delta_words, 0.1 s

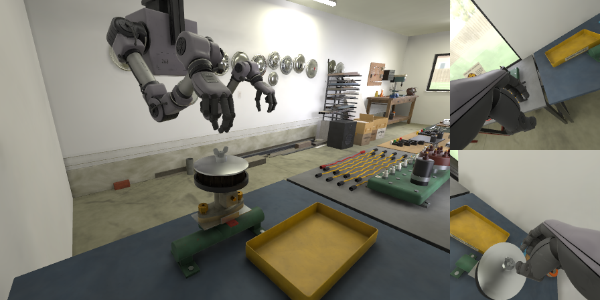R -15 105 545, 0 100 0, 56 0 -83, 24, tips 16 28 123, 22 67 124, 5 68 124, -11 40 65, -27 38 59. L 196 123 1078, 0 100 0, -75 0 66, 41, tips 15 -19 124, 23 -75 126, 5 -75 125, -11 -40 66, -27 -38 59. Base. Camera 466, 0 30 96, 100 1 0

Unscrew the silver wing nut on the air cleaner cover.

R right 0 tipaway 0 open 9t499494501i500503501m500502501r500500501l500500501 L right 0 open 1t500500500i500500500m500499500r500500500l500500500 B500500500
